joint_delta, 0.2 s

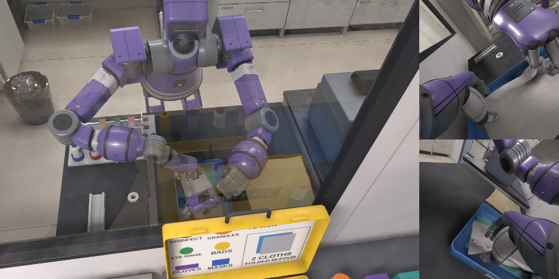R joints 100 54 -85 122 83 -51 -18, 403 -65 43, 0 0 -100, 12 99 0, 35, tips 15 22 125, 23 71 126, 6 72 125, -10 40 66. L joints 94 10 -58 64 83 -76 -55, 560 -63 43, 0 0 -100, 12 99 0, 33, tips 15 -23 125, 21 -71 125, 4 -71 125, -13 -72 121. Torso joints 340. Base. Camera 1152 -252 1169, -61 22 -76, 28 96 5

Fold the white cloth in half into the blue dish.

Rt500500499i500500500m500500500r500500500 L500500500500500500500502t500502500i500500500m500500500r500501500 B500500500
